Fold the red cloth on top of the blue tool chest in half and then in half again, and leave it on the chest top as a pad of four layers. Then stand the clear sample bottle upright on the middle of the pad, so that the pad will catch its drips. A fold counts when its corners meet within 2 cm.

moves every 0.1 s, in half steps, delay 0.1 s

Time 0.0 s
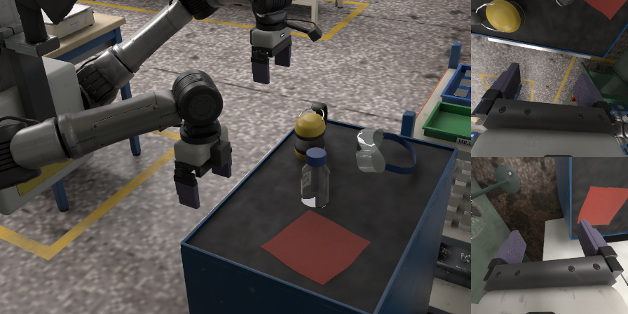C533 R480649456500600500552500585094e401618442 L516638553500600500448500415094e473610620

hold
B501500504
B505500516
B511500532
B516500548
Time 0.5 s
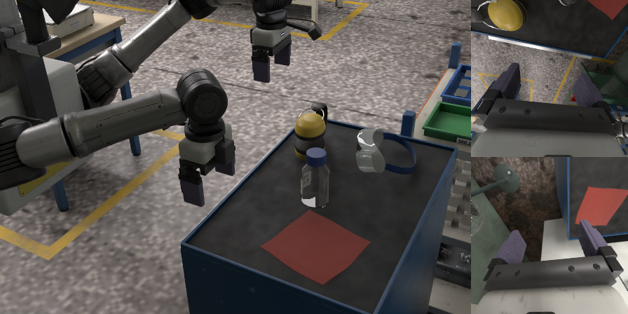C533 R483649459500600500550500587094e403618442 L516638556500600500450500413094e472610621

B519499561
B522498570
B523497573
B523496574
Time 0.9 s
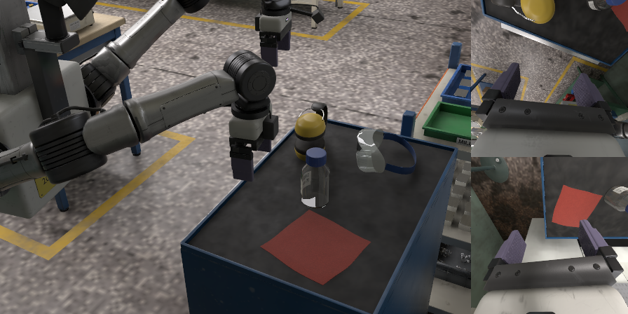C533 R504649478500600500533500594094e426618447 L520638580500600500466500406094e465610635

B521495570
B518495563
B514495551
B510496537
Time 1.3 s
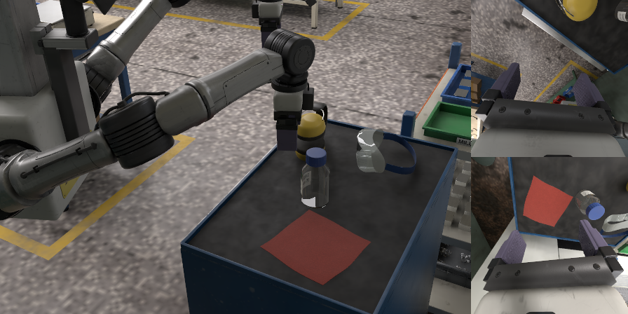C533 R522649502500600500515500599094e453618456 L518638604500600500485500401094e453610648

B505498520
hold
hold
hold
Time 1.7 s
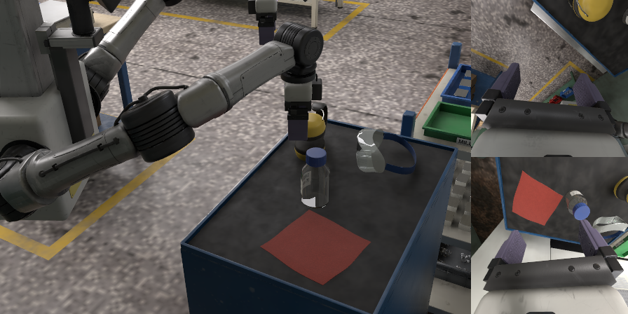C533 R526649508500600500509500600094e461618461 L516638611500600500490500400094e448610652

hold
hold
hold
R504512494500522500464
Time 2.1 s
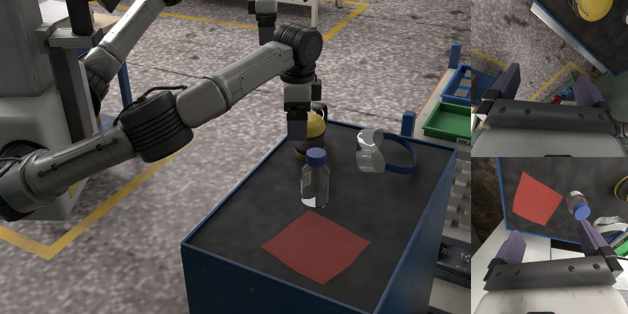C533 R526649508500600500510500600094e461618460 L516638610500600500490500400094e448610652

R509524485500546500500
R515538477500568500500
R517542475500580500500 L500504496500500500464
R519544473500588500500 L501520474500504500500
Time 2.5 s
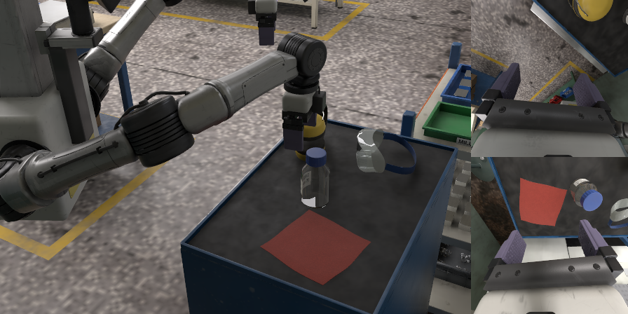C533 R528655505500600500544500590092e461619459 L516638610500600500490500400094e448610652

R519542473500590500500e502506494 L503540448500510500500
R519538473500590500500 L503558416500516500500
R519532475500590500500 L504566396500520500500e540504456
R517530475500590500500 L506556382500522500500e547500439
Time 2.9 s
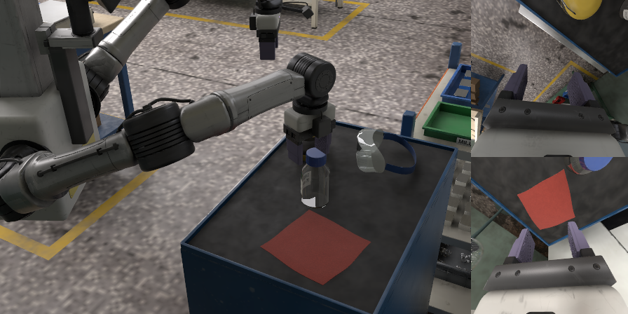C533 R532663500500600500589500546058e462621457 L517647598500600500482500402067e452611649

R517526475500590500500 L507542373500526500500e548498425
R515522475500590500500 L507528367498528500500e549498415
R515522477500590500500 L505520366498528500500e547498405
R515520479498590500500 L505512366500528500500e543500400
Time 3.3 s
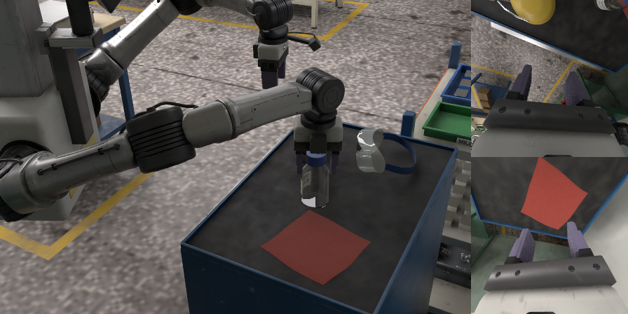C533 R535668494500600501599500483058e462623457 L518655571500600500464500407058e462611634

R515522479498590500500 L507512365500530500500e540506394
R515520477500590498500 L507512363498530500500e534510388
R517522475500590498500 L507514363498528500500
R517524477500590500500 L505518366500526498500
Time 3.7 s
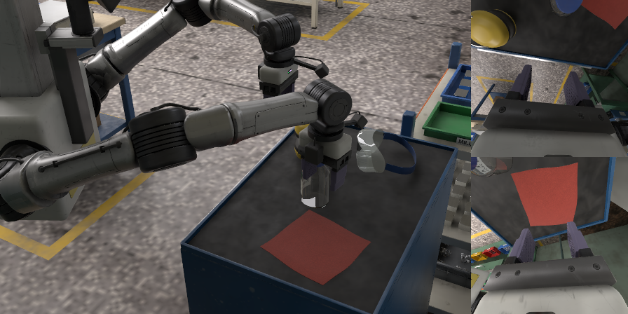C533 R538673490500600500569500427058e463623458 L519658543499600500446500416058e470612612

R517526477500590500500e510522497 L505528372500524498500
R517532475500590500500 L506554386500520500500
R518538471500590500500e512534491 L505582402500516500500
R520544471498590500500e512536497 L504608424500510498500
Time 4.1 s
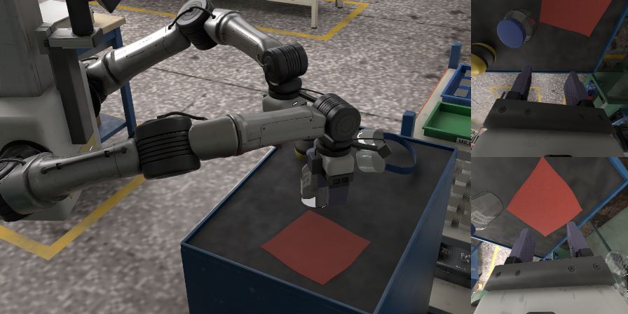C533 R542679485500600500511500401058e465627458 L520666518499600500433500426058e475618588

R520554471498590500500e512538499 L503620442498508498500
R522578469500586500500e516554495 L504628456
R522600467500582498500e518566493 L502628466500504500500
R518596469500564500500 L503606476
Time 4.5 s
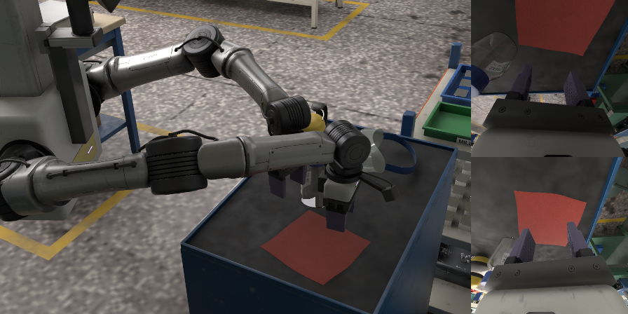C533 R546692478499600501451500413058e468636457 L521691506500600500429500430058e478632576

R515570479500544500500 L501578486
R510538491500524498500 L502540496
L502514500
hold
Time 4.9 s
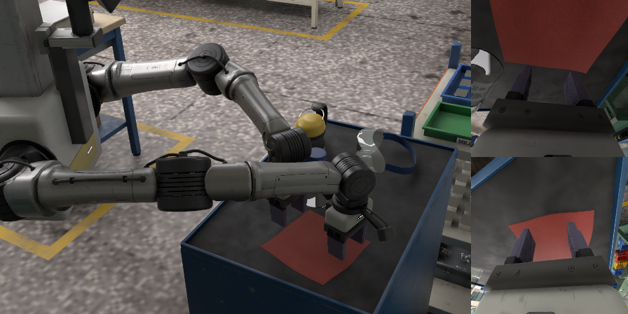C533 R549705475500600500428500430058e470646457 L521705503500600500428500430058e480642572

hold
R502524500 L502524502
R504546502 L502546504e504520496
R500554504 L500554504e502520496
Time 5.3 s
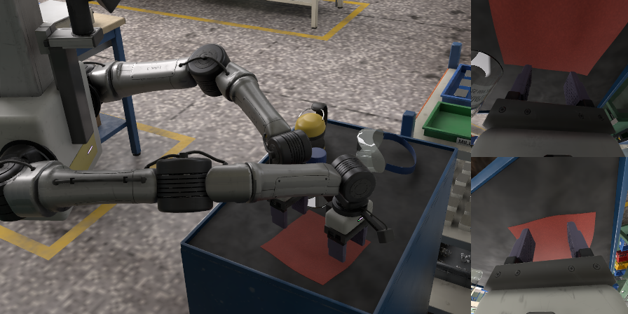C533 R549708474500600500428500430058e470647457 L521708503500600500428500430058e480643572

R500542504 L500542502e502518496
R500530500 L502530500
R500520500 L502518500
L498512500
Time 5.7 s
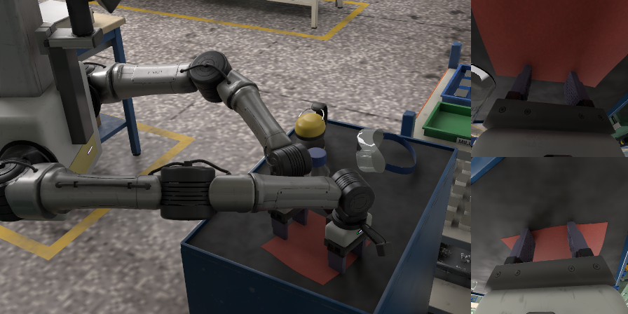C533 R550715475501600500428501430058e471652458 L522715504500600500428500430058e480647571

R498512500
hold
hold
R496510500500500500490 L496510502500500500490
R496506500500498500490 L496506502500500500490
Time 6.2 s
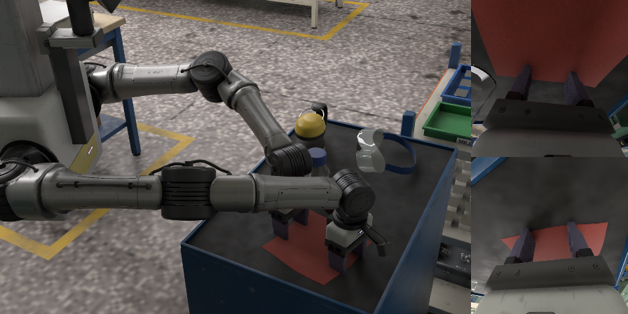C533 R550715475500600500428500430058e471652458 L522715503500600500428500430058e481647571

R496506500500500500490 L496506500500500502490
hold
R498506500500500502490
R498506500500498502490 L496506502500500500490
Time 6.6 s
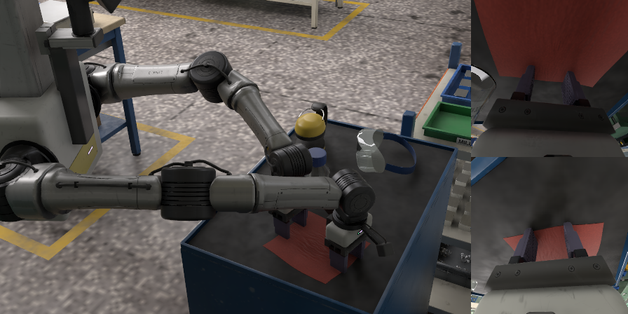C533 R550715475500600500428501430044e471652458 L522715503500600500429500430048e481647571

R498506500500500500490 L496506502500500500490
R496506500500500500490 L496506500500500500490
R496506500498500500490 L496506500502500502490
R496506500498500500490 L496506502502500502490
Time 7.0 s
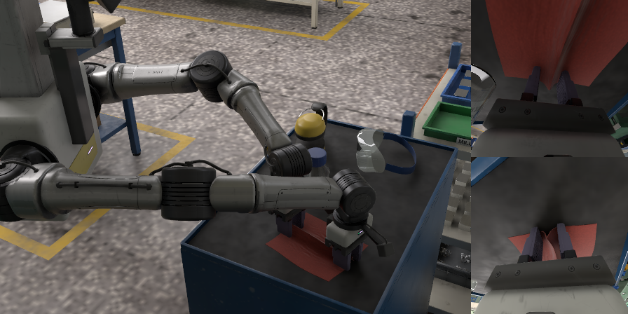C533 R550715475500600500429500430025e471653459 L522715503501600500429500430029e481647571

R496506500500500500490 L496506502500500500490
R496506500500500500491 L496506502500500500490
R496506500500500502494 L496506500500502502491
R498506500500500502495 L496506500500502502494
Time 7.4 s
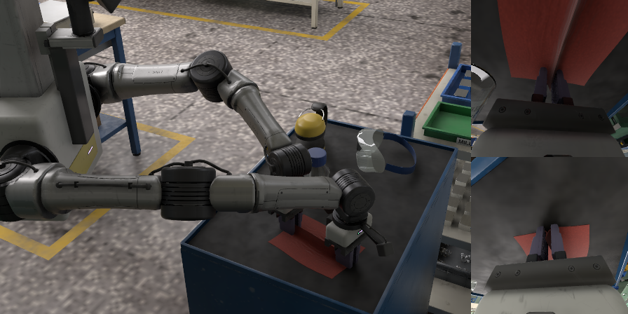C533 R550715475501600500429500430007e471652458 L522715504500600500429500430011e481647571

L496506500500500500495
hold
L498506502
hold
R498502500 L498504502
R498490500 L498490502
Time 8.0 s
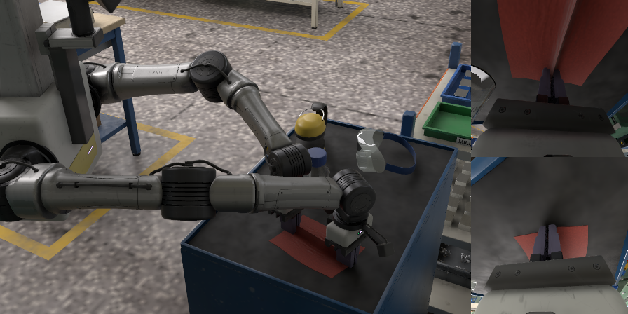C533 R550715475500600500429500430003e471653459 L522715503500600500428500430003e481647571

R498470502500500498500 L498470504502500500500
R499446510506500494500 L499446510506500496500
R499432518509500489500 L499432520509500489500
R496430530515500485500 L496430530515500485500
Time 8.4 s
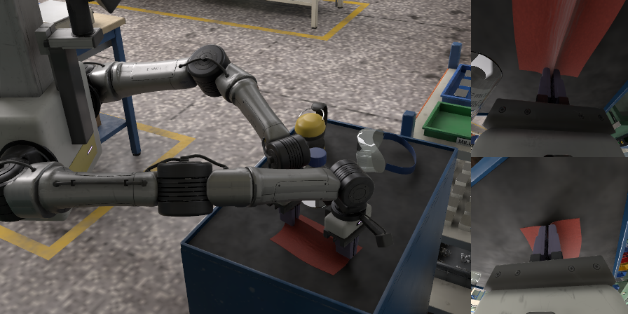C533 R549707476503600503429504430003e470649457 L521708505502600502428503430003e480643572

R492436538519500481500 L492436538521500481500
R492450542523500477500 L492450542523500479500
R492462544525500477500 L493462546523500477500
R495476548525500477500e478476463 L493474548525500475500e478442507
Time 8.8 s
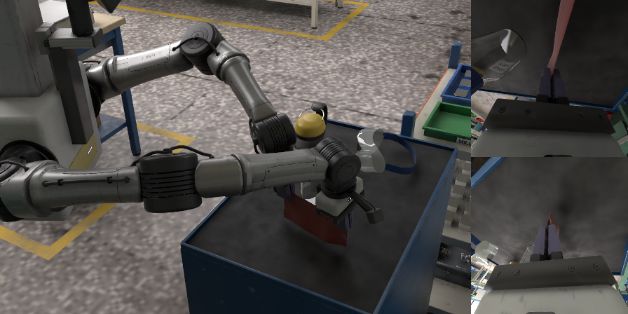C533 R548695484517597516431523432003e465639449 L520696513517597516430523432003e477630575

R495484546525500475500 L492482544525500475500
R493496524525500475500 L493496524527500475500e483476481
R490508501527500473500 L490508505527500475500e492504468
R483522483529500472500 L481522483529500472500e498526454
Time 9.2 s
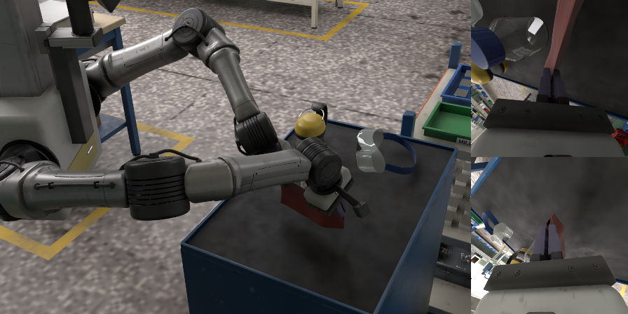C533 R547693491534589532437547438003e461636440 L519693520534588533437547439003e473621575

R473534473529500472500 L472532471527500473500e501540448
R464542466525500477500 L464542464523500477500e505556446
R458546460519500481500 L460544462519500481500e503558450
R458544458515500485500 L458544460515500485500e495550446
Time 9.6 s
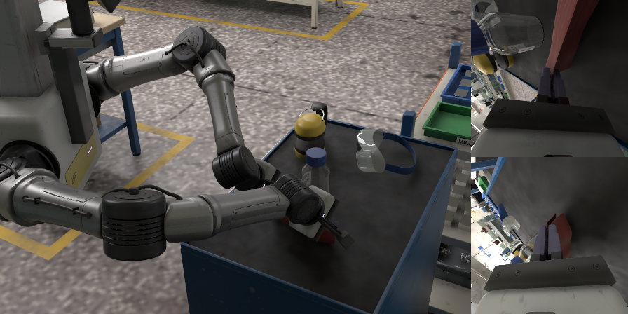C533 R541699486549574547447568449003e453642425 L513700514548574547447567449003e473628565

R460544460511500489500 L460542460511500489500e489542445
R464540464 L464540464506500494500e494544458
R470536472502500498500 L470536472e501546476
R481528481 L481528481e501536484
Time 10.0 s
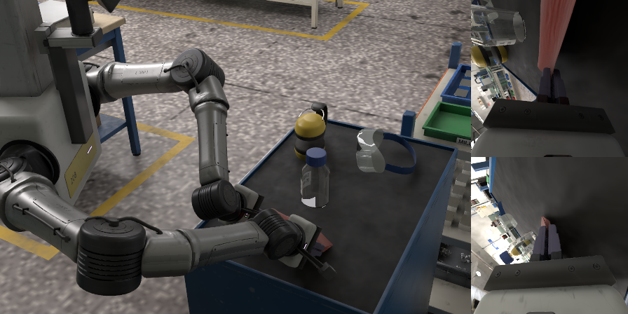C533 R533708478553567552452574453003e444648414 L505708506553567552452574453003e472638555

R487520489500500500517 L487520489500500500517e499522488
R494510492 L494510494
hold
hold
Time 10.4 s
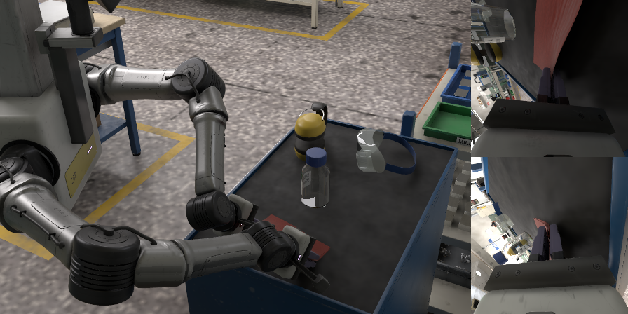C533 R530712475553567552452574454011e442650411 L502712504553567552452574453003e472643553

hold
hold
hold
hold
R489492491 L489490491
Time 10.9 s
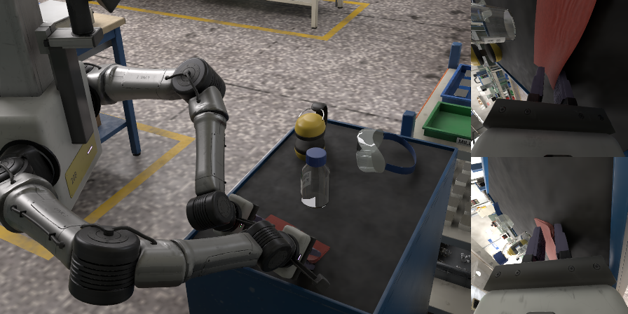C533 R530711476553567552452574453020e442650411 L503712504553567552452574453020e472643553

R479480479 L479480479
R468466468 L466468466498500502500
R466460466494496502538 L464456468496500504500
R483466485472478500500 L472438510492498506500
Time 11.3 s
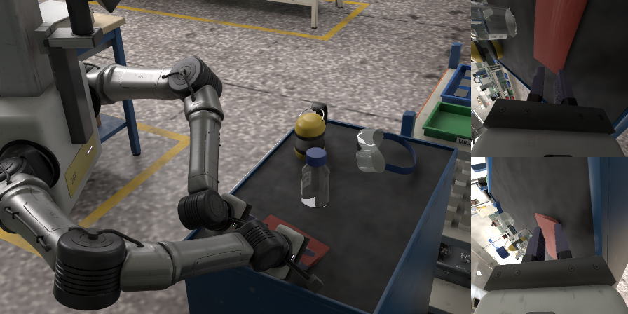C533 R526707471553567551452574453020e437648407 L498707499553568551451573453020e471641550

R504478508452458495500 L483424559488496509500
R517488525442442495500 L491416595484494509500
R515494525438434497500 L490420607481494511500
R511498519440430501500 L484436613477492515500
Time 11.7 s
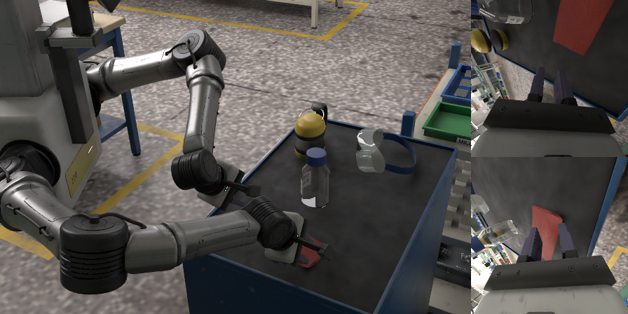C533 R526702472540582541474553419036e439643410 L494691512547575546449566445020e473629563

R511498517444428503500 L481452621475490519500
R513500519448426507500e552480565 L481466629475490519500
R513500519453424511500 L481474631473488521500
R513498519457422516500 L479480633471488522500
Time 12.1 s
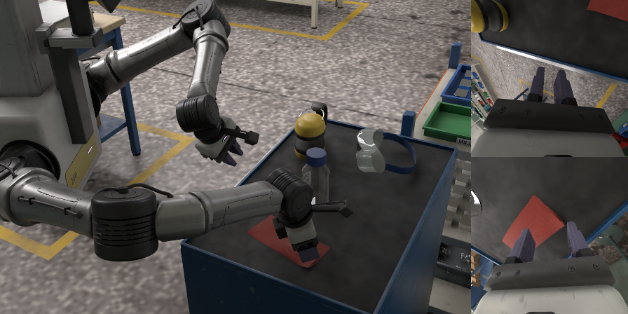C533 R528702476521595521521517404058e450639422 L490682536535587533445548432020e477621595

R515496521461422520500 L479484633473488523500e470516678
R515494523471434518500 L479484633475488523500e453522671
R511494519481452515500 L481482631475488521500e439530666
R507496510488474509500 L479480631477488521500e426536654
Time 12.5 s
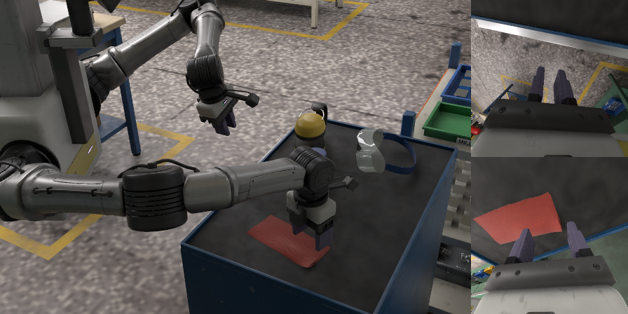C533 R531701480503600503565501424058e460638437 L486678563518597518446525420020e471624631

L479476629479490519500e414536643
L481468627483492517500
L483462621485492515500
L485466601491494513500
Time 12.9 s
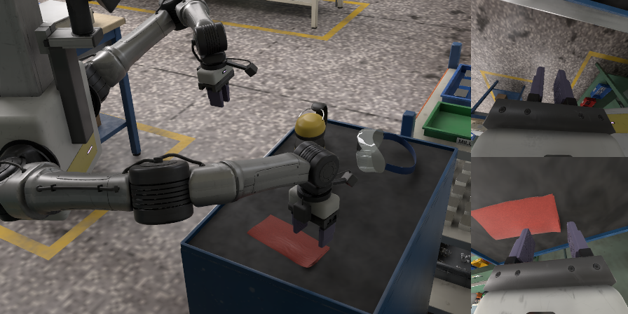C533 R532701481500600500570500429058e462638441 L482672589505600504449506414020e454632661

R500500500 L490474575494496508500
L496486538498498504500
L499494514
hold
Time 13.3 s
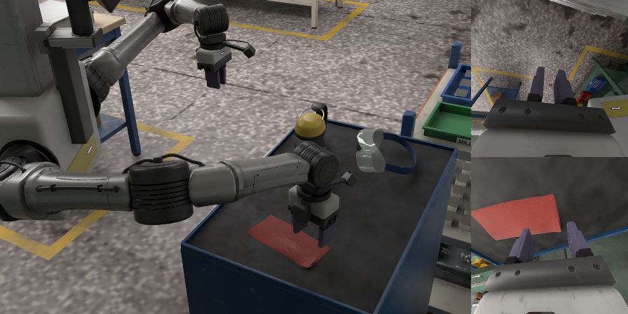C533 R532701481500600500570500428058e462638441 L480667602500600500451500413020e442637673

hold
R498534500504498504500
R496566500506498508500
R496572500
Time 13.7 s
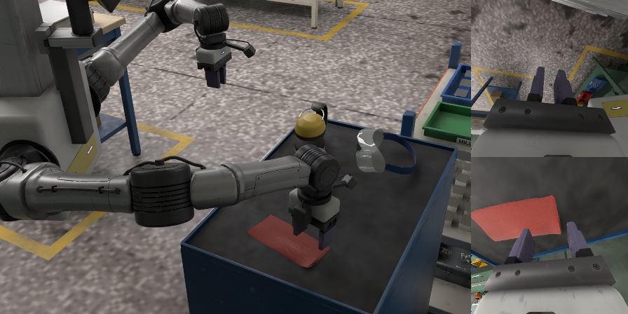C533 R532705481499600502570502429058e463640441 L480667602500600500451500413020e442637673

R498548502502500502500
R500530500
R500520500
hold
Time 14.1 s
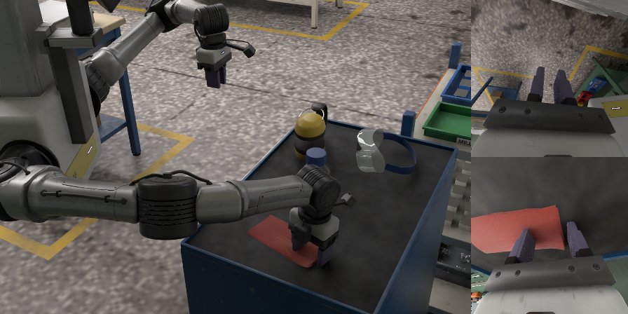C533 R531715481497600503570504429058e464646441 L480667602500600500451500413020e442637673

R500506500
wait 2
R500504500500500502492
R500504500500500502484
R498504502
R494504506502498500478
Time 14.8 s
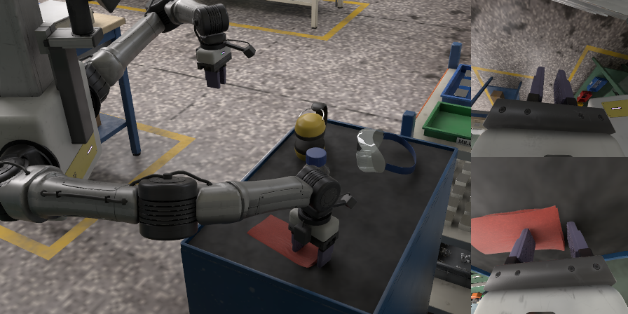C533 R531715481497600503570504429056e464647441 L480667602500600500451500413020e442637673

R490504509
R490504507500500500490
R492504506
R492504506498500502490
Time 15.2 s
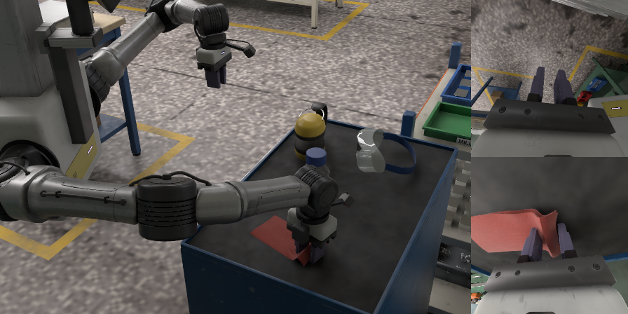C533 R530715482497600504571505429028e464647441 L480667602500600500451500413020e442637673

R490504509
R490504507500500500491
R490504507500500500491
R490504507500500500495
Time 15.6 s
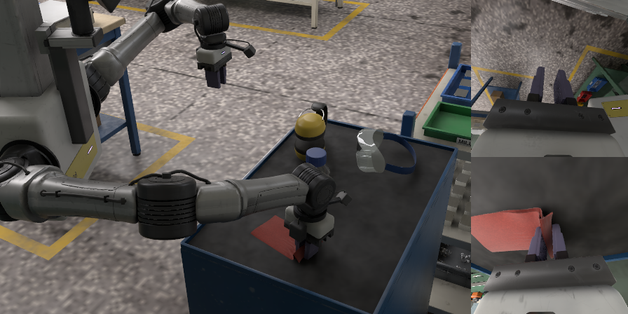C533 R529715484497600504571505429011e464646441 L480667602500600500451500413020e442637673

R490504509
R489504511
hold
hold
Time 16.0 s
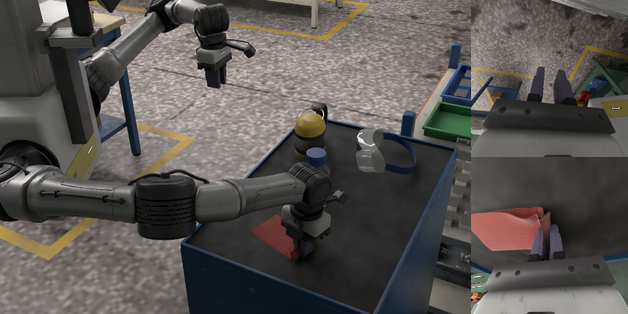C533 R527715485497600504571505429008e463645440 L480667602500600500451500413020e442637673

hold
R494472504496500498500
R488438509492500494500e488448503
R481414519489500491500
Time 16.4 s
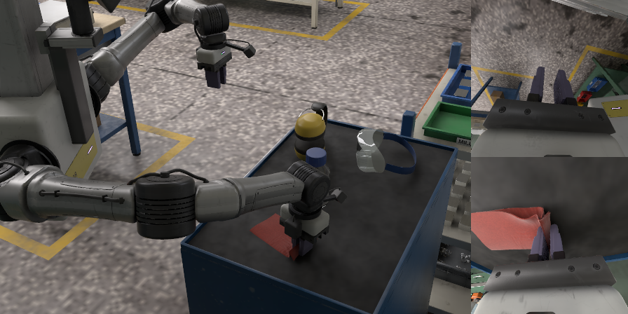C533 R527713486497600503571504429008e463644440 L480667602500600500451500413020e442637673

R472412530487500489500
R460416540485500487500
R452422547483500485500
R452434547483500483500
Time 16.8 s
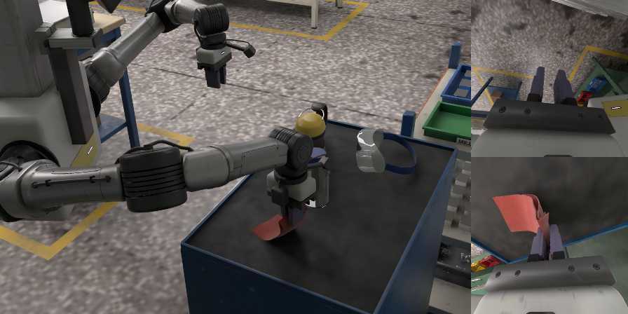C533 R521696492506600494571492430008e459630441 L480667602500600500451500413020e442637673

R458450542481500481500
R470478530479500479500
R483502519479500479500
R492522508479500479500
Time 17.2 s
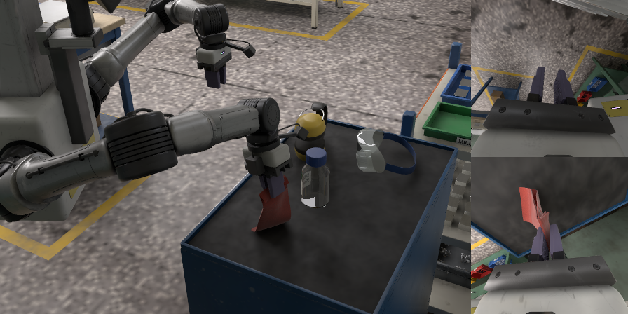C533 R512685500519596481568473432008e456618447 L480667602500600500451500413020e442637673

R498534502479500479500e508486536
R500546498479500479500
R502550498477500477500e520514533
R504554498477500475500e527534527
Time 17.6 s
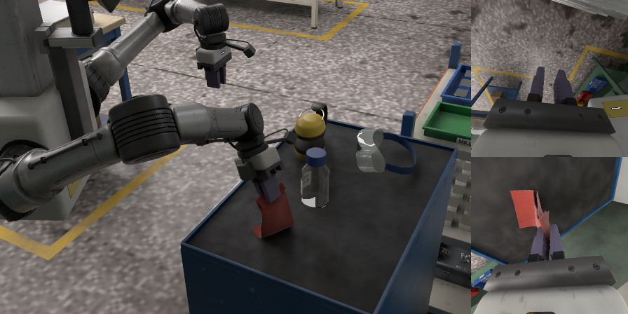C533 R512692501533588467562453437007e457615454 L480667602500600500451500413020e442637673

R504552498477500475500e529544522
R502548500477500477500e529546524
R500542500477500479500e526540531
R498536502479500479500e524538529
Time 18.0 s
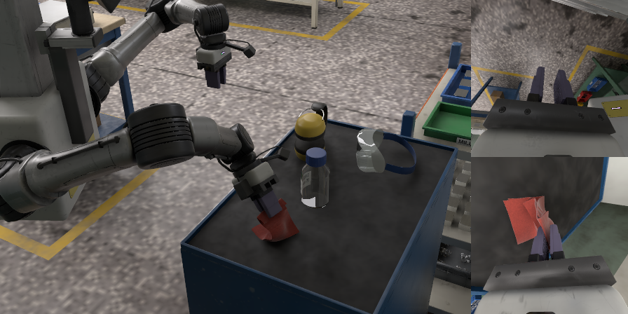C533 R512702500547575453553434447007e463623459 L480667602500600500451500413020e442637673

R498528502481500481500e521540521
R498516502487500487500e513528511
hold
hold
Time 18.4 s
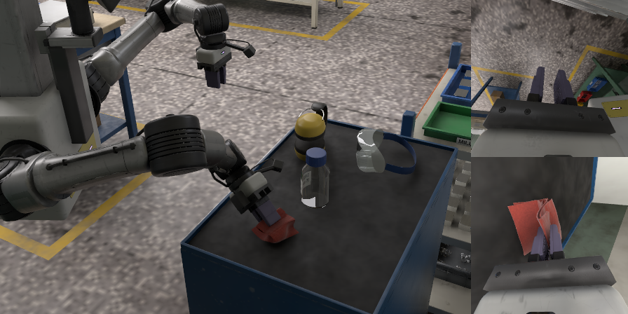C533 R512708501556562444544421456007e467631464 L480667602500600500451500413020e442637673

hold
R500478500511500511500
R498454500521500523500
R498438500528500529500
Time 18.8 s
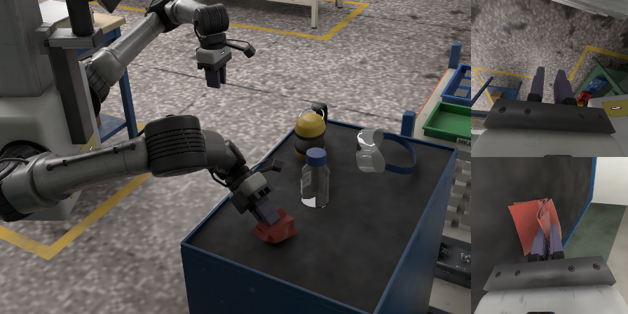C533 R512707501554564446545423455007e467630462 L480667602500600500451500413020e442637673

R494440504528500529500
R491440511530500528500
R487442515530500528500
R485444515530500528500
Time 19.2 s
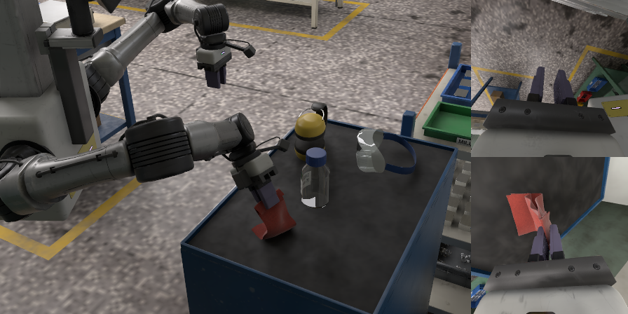C533 R510694502539583461559444441007e461624451 L480667602500600500451500413020e442637673

R481446519528500529500
R479452521528500529500
R477458523530500528500
R481468519530500530500
